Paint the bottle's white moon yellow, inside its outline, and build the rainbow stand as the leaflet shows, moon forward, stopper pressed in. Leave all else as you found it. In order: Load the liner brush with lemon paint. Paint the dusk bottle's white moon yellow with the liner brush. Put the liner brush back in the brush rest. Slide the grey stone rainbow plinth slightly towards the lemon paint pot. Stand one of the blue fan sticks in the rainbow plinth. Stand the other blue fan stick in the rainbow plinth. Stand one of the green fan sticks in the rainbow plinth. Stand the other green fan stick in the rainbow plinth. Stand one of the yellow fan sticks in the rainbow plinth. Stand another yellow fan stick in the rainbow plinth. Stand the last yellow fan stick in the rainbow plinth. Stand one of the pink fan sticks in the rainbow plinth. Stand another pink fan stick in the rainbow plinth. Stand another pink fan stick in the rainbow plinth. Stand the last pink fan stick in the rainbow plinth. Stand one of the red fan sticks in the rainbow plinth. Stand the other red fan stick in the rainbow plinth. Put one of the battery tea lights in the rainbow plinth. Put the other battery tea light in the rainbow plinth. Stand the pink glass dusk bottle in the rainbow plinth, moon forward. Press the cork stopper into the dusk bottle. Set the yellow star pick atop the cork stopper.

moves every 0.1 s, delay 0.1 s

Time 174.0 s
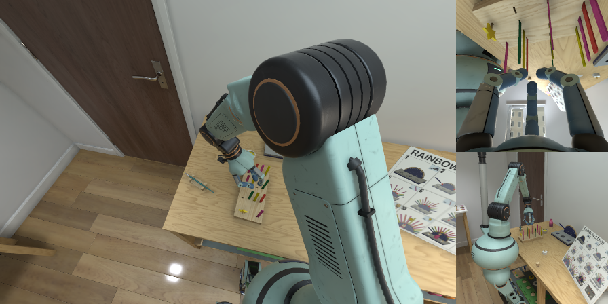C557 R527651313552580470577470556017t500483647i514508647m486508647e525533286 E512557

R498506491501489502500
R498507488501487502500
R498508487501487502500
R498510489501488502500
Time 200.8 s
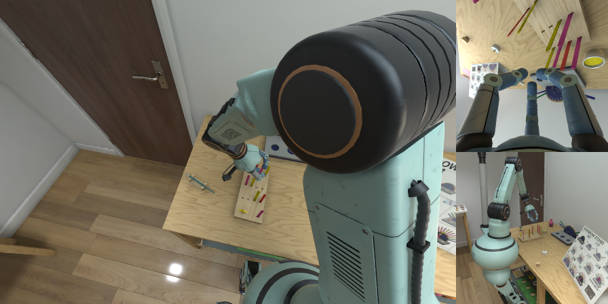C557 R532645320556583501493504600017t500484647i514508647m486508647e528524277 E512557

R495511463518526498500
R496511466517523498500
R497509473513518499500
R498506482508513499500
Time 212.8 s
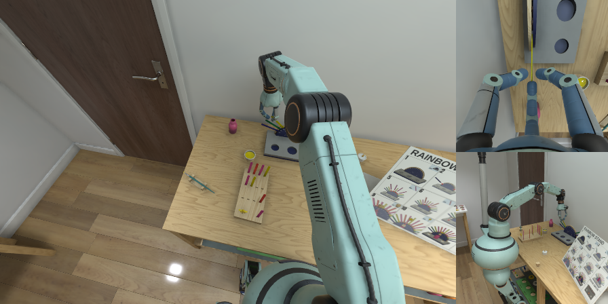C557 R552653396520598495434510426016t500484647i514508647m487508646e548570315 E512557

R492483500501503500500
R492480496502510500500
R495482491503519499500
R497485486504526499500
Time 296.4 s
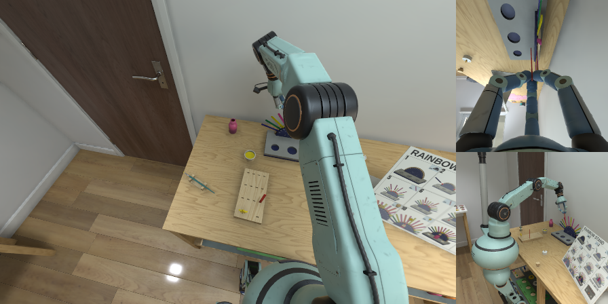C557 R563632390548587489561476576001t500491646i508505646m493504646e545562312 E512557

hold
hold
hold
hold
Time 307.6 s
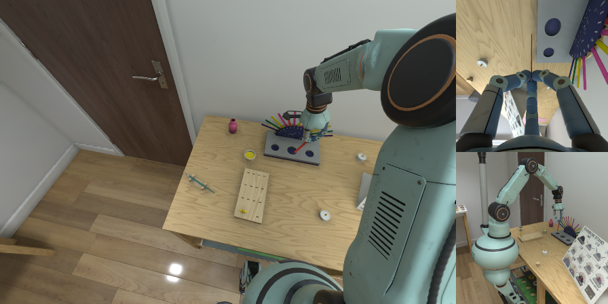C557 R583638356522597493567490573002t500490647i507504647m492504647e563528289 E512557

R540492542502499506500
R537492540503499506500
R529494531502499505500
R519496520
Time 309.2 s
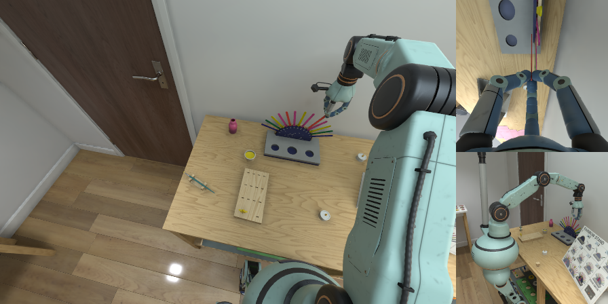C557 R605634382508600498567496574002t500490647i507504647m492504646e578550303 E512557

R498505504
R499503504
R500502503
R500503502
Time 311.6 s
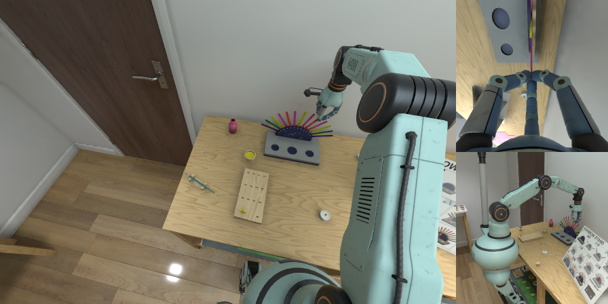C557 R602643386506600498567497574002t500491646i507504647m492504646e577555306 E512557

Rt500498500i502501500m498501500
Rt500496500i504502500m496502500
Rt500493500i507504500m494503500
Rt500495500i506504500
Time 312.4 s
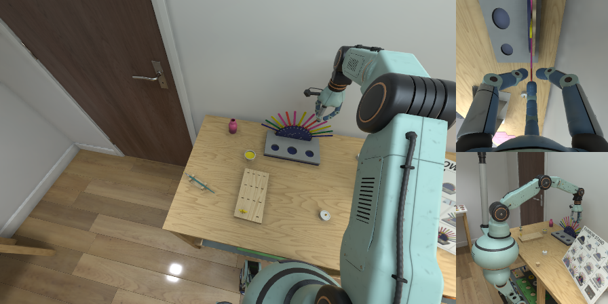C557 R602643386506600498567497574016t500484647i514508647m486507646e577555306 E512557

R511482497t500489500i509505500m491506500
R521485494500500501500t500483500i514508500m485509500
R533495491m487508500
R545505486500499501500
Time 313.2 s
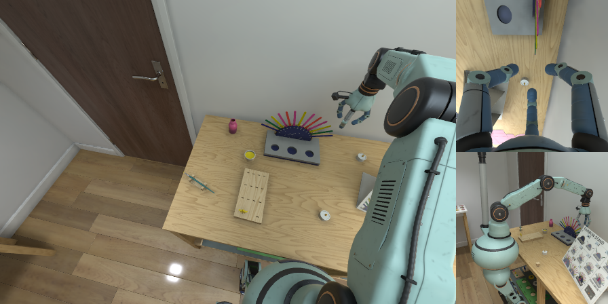C557 R627643377503600499566499575050t500467647i528516647m471517646e590555302 E512557

R542535480
R541537480501499501500
R540537479
R538534481
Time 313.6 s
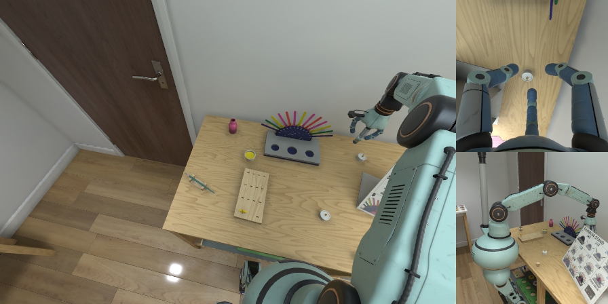C557 R646658369501600499565500576050t500467647i528516647m471517646e601564300 E512557

R533528484500500500500
R524520488
R515512493501499500500
R506505497
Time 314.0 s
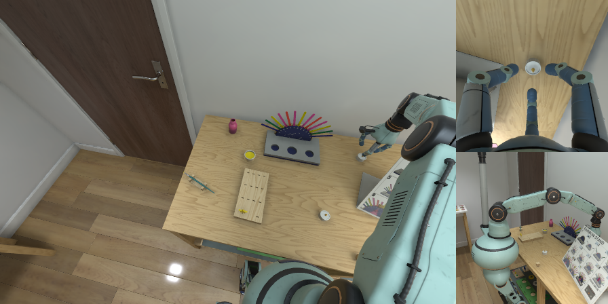C557 R659670362500600499565500576050t500467647i528516647m471517646e610574298 E512557

R502501499500500500500
hold
R500500500
hold
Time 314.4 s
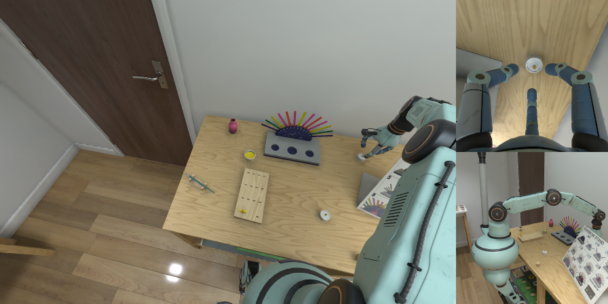C557 R661671361500600500565500576050t500467647i528516647m471517646e611575298 E512557

hold
hold
hold
R501509502
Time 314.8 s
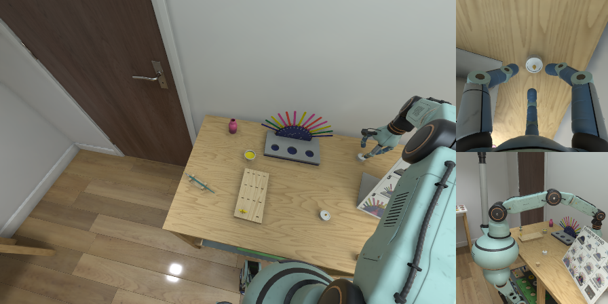C557 R661671361500600500565500576050t500467647i528516647m471517646e611575298 E512557

R502518503
R502523503
R501522503
R500521501
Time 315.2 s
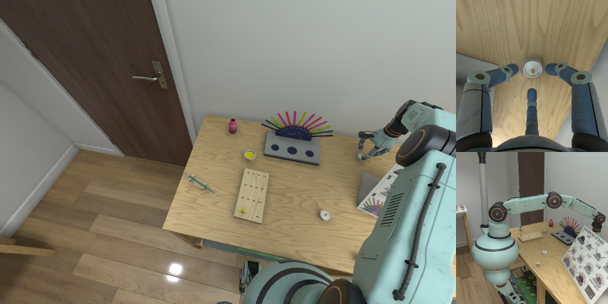C557 R662676362500600500565500576050t500467647i528516647m471517646e612581299 E512557

R500517500
R500509500
hold
hold
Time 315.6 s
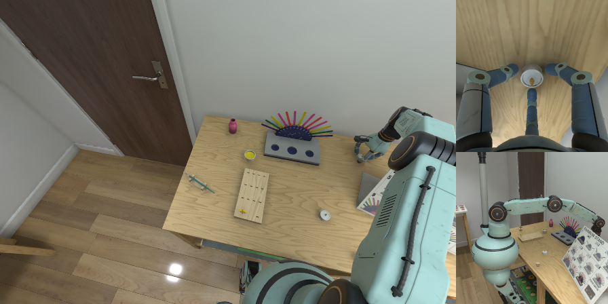C557 R662684362500600500565500576050t500467647i528516647m471517646e613586299 E512557

Rt500505500i495497500m504498500
hold
Rt500505500i495497500m504498500
Rt500505500i495497499m504497500
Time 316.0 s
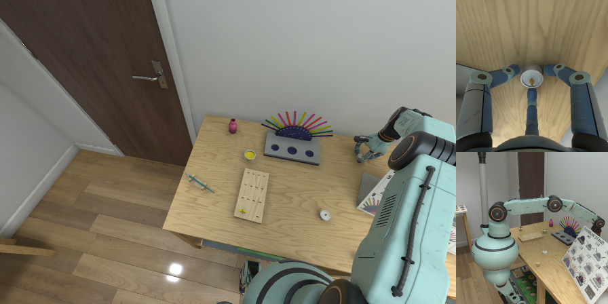C557 R662684362500600500565500576043t500471647i525515647m474515646e613586299 E512557

Rt500505500i495497499m504497500
Rt500505500i495497500m504497500
Rt500501500i499499500m501499500
Rt500504498i494497497m506497497
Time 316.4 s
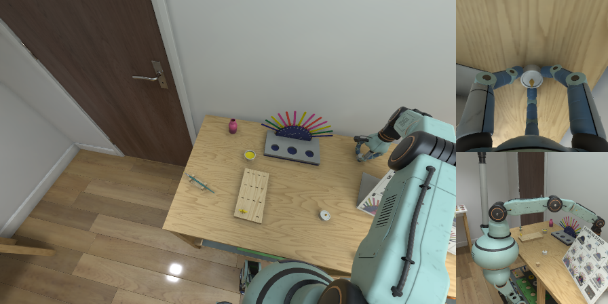C557 R662684362500600500565500576034t500475647i521512647m477513647e613586299 E512557

Rt500508496i490494494m511494495
Rt500510496i488493494m513493495
Rm512493495
hold
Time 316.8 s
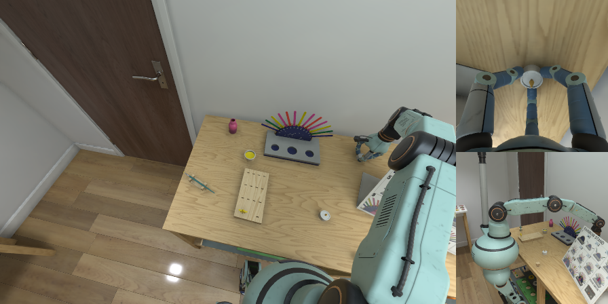C557 R662684362500600500565500576032t500476646i520512646m478513646e613586299 E512557

hold
hold
R500494500
R500488500
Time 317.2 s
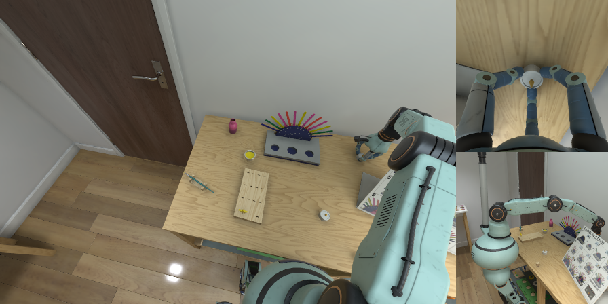C557 R662684362500600500565500576032t500476646i520511646m478513646e613586299 E512557

R500486500
R500489500
R500494500
hold
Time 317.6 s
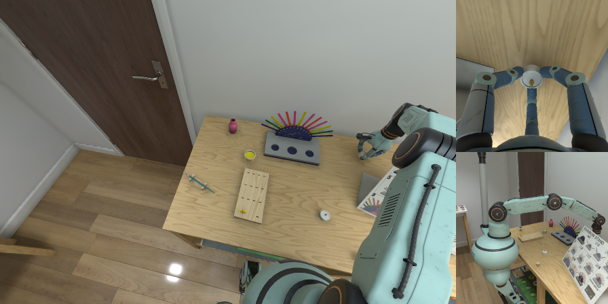C557 R662679362500600500565500576032t500476646i520511646m478513646e612582299 E512557

hold
hold
hold
hold
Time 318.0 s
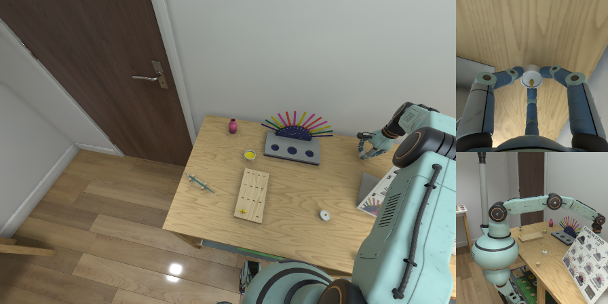C557 R662679362500600500565500576032t500476646i520511646m478513646e612582299 E512557

hold
R488497500500496500500
R473493499500491500500
R457488499500486500500
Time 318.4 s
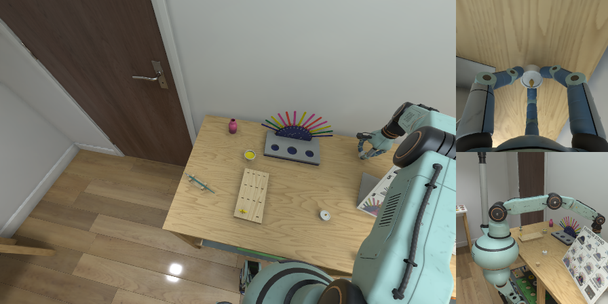C557 R660679362500600500563500578032t500476646i520511646m478513646e611580299 E512557

R446486498500482500500
R441486498500480500500
R439488497499480500500
R437492499499479501500
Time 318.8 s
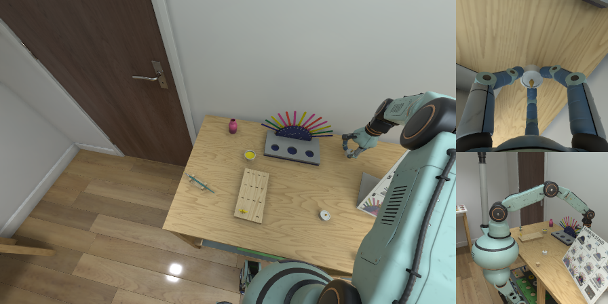C557 R639673361501600501542499591032t500476646i520511646m478513646e600561300 E512557

R437496502499479501500
R441502506499480500500
R446507509500481500500
R459509509500485501500
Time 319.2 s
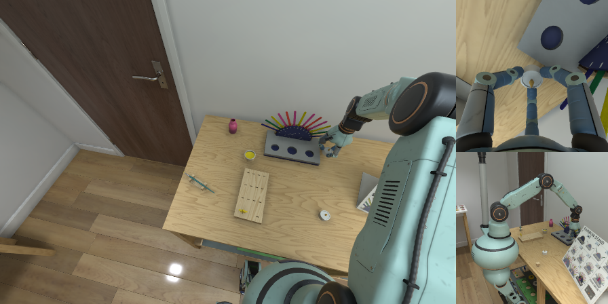C557 R612671362501600500512500599032t500476646i520511646m478513646e586551301 E512557

R473508507500490501500
R487505504
R496501501
hold
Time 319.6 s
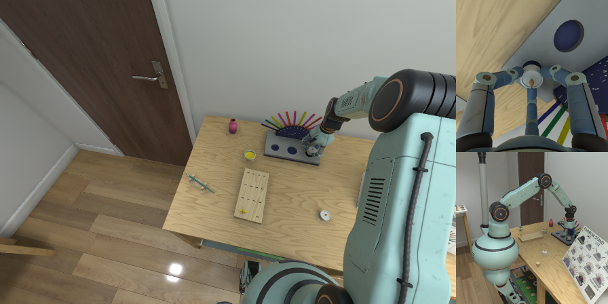C557 R599674364501600500496500600032t500476646i520511646m478513646e580552304 E512557

hold
hold
hold
hold
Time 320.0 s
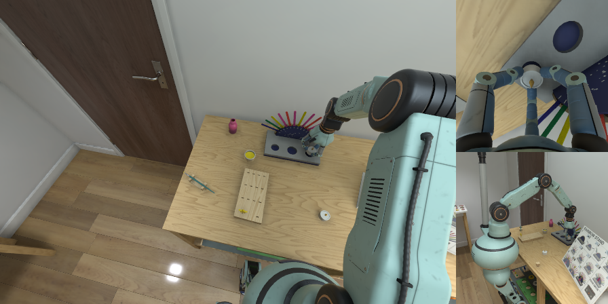C557 R599674364500600500496500600032t500476646i520511646m478513646e580552304 E512557

hold
hold
hold
R500501500
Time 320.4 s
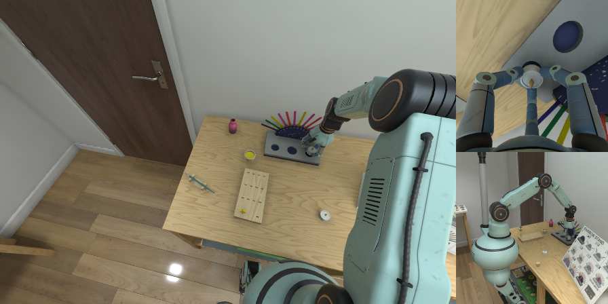C557 R599674364500600500496500600032t500476646i520511646m478513646e580552304 E512557

R500503500
R501505500
R501505500
R501505500
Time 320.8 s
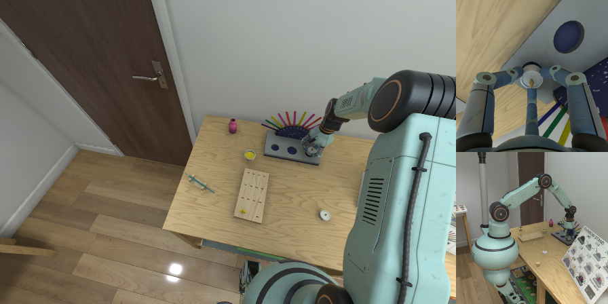C557 R599675364500600500496500600032t500476646i520511646m478513646e580552304 E512557

R500505500
R500505500
R500505500
R500505500
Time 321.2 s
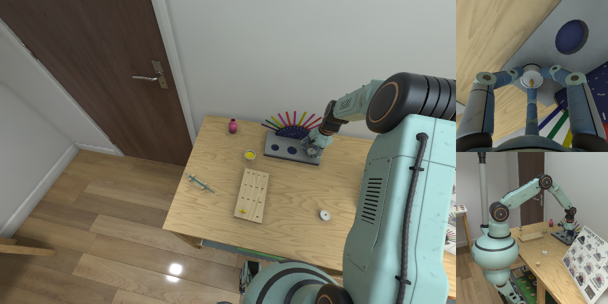C557 R599677364500600500496500600032t500476646i520511646m478513646e580554305 E512557

R500505501
R500504501i490494496
hold
R500500500
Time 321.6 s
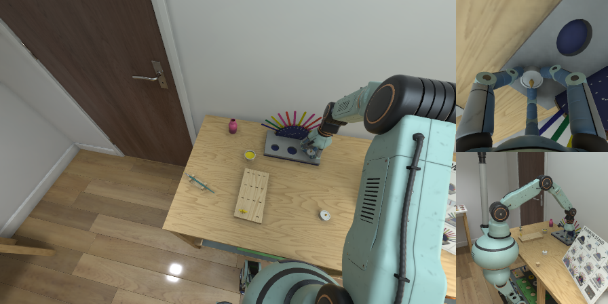C557 R599680365500600500496500600032t500476646i520511646m478512646e581555306 E512557

hold
hold
hold
hold
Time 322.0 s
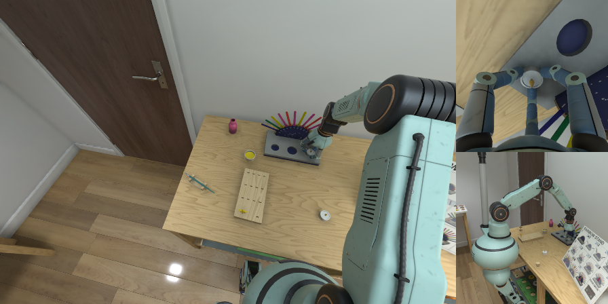C557 R599680365500600500496500600032t500476646i520512646m478513646e581555305 E512557

hold
hold
hold
hold
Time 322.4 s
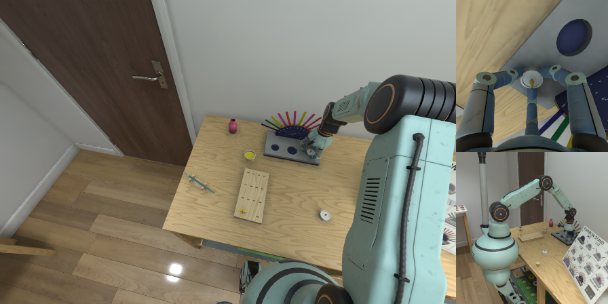C557 R599680365500600500496500600032t500476646i520512646m478513646e581555305 E512557

hold
R499500500t500506498i493497498m507495497
Rt500501500i499499500m501499500
Rt500498500i501501500m499501500
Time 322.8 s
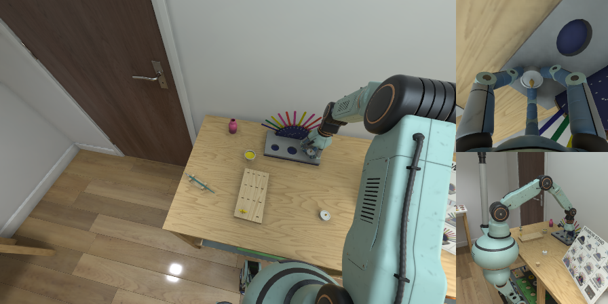C557 R599680365500600500496500600032t500476646i520512646m478513646e580555305 E512557

Rt500496500i503502500m497502500
Rt500493500i506503500m495503500
Rt500493500i507504500m495503500
Ri505502500m498501500
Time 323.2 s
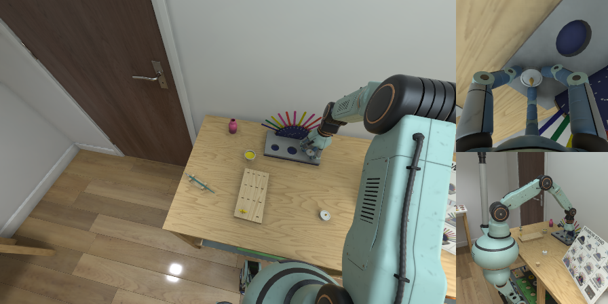C557 R599680365500600500496500600040t500472646i523513646m475515647e580555305 E512557

Ri503502500
R500496500t500500501i501500500
R500486499500499500500t500501500
R501478495500497500500t500499500i501501500m499501500
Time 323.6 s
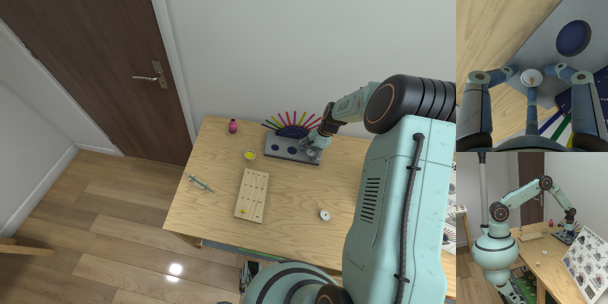C557 R599679365500600500496500600048t500467647i528516646m473516647e580555305 E512557

R503476485499493500500
R507480473499486500500t500499500
R515487460499479500500
R521495452499475500500
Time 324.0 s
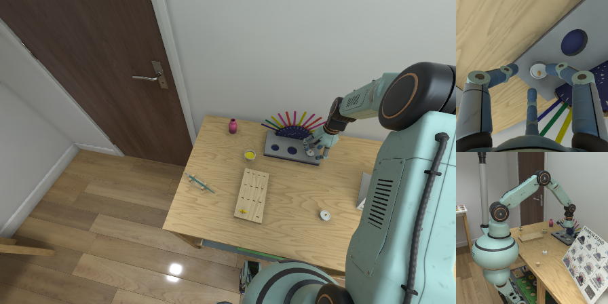C557 R600671360500600500488500599050t500467647i529517646m472517647e580546300 E512557

R523503452499475500500
R522508459499478500500
R517507469499483500500
R510504481499489500500
